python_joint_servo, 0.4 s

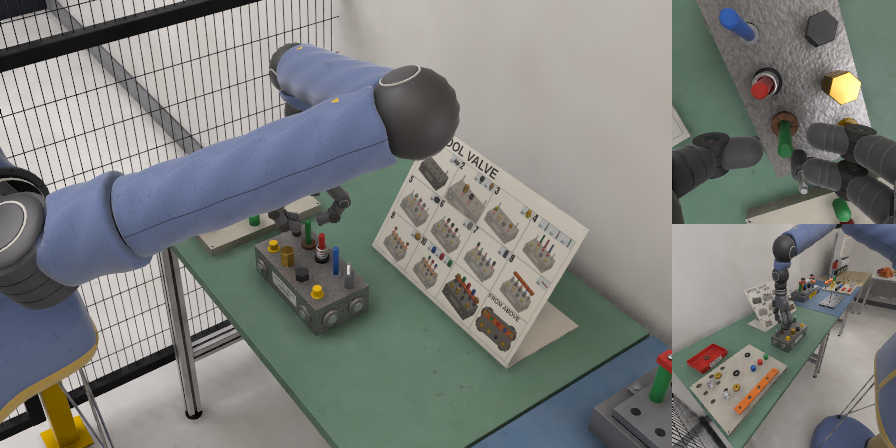R joints 117 37 -117 123 -70 12 25, 634 -162 105, 0 0 -100, -85 53 0, 31, tips 0 -28 159, 15 26 160, -15 26 161. Torso joints 671. Base. Camera -191 -1191 1174, 51 59 -63, 75 -66 0
arm.servo_j([2.040, 0.644, -2.049, 2.153, -1.214, 0.205, 0.439])
arm.gripper.move(0.031)
arm.move_thumb(0.000, -0.028, 0.159)
arm.move_index(0.015, 0.026, 0.160)
arm.move_middle(-0.015, 0.026, 0.161)
torso.move(0.671)
base.move(0.000, 0.000, 0.000)

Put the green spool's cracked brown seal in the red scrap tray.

arm.servo_j([1.981, 0.636, -2.083, 2.148, -1.177, 0.129, 0.436])
